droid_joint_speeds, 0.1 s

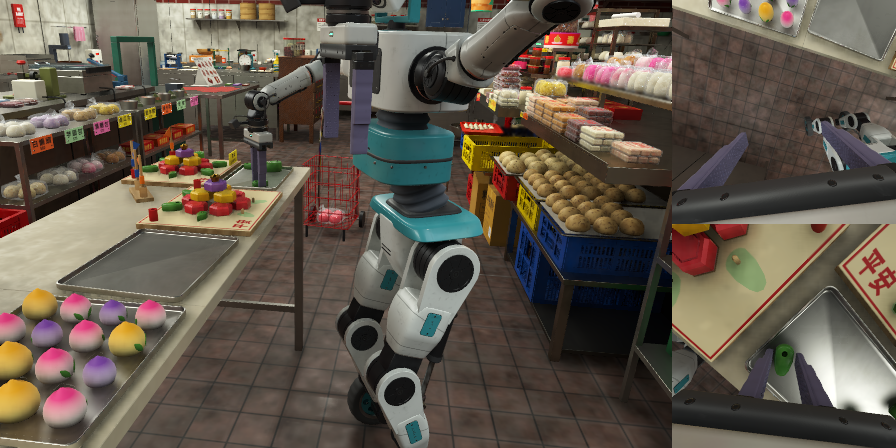R joints 95 92 -118 112 -99 69 7, 322 -470 23, 0 0 -100, 24 -97 0, 39. L joints 9 117 8 113 122 -94 25, 326 407 323, 0 0 -100, 0 -100 0, 128. Torso joints 378. Base. Camera 582 1174 467, -29 -90 -34, -95 30 2

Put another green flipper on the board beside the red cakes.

[0.00, 0.00, 0.00, 0.00, 0.00, 0.00, 0.00, 0.70, 0.01, 0.00, 0.00, 0.00, 0.00, 0.00, 0.00, 0.00, 0.000, 0.000, 0.000, 0.00]
